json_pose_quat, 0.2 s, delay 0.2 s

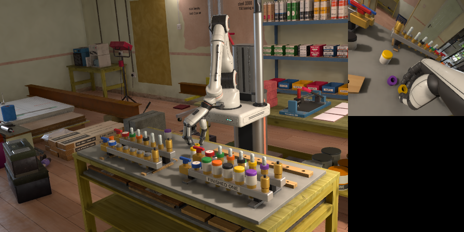R 492 117 38, -1 0 -100, 91 -42 -1, 24, tips 21 43 176, 34 89 178, 9 87 178, -14 57 87, -30 57 79. Base. Camera 1916 1473 742, -66 -70 -27, -71 70 -8
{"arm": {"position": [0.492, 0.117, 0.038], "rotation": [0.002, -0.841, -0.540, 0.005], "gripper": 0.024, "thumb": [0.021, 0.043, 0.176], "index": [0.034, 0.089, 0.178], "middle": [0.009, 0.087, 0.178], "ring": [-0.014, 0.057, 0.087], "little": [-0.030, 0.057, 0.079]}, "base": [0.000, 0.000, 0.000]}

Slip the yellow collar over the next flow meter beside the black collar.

{"arm": {"position": [0.497, 0.116, 0.075], "rotation": [0.001, -0.839, -0.544, 0.005], "gripper": 0.009, "thumb": [0.022, 0.058, 0.172], "index": [0.033, 0.081, 0.175], "middle": [0.009, 0.081, 0.176], "ring": [-0.014, 0.059, 0.081], "little": [-0.030, 0.058, 0.074]}}
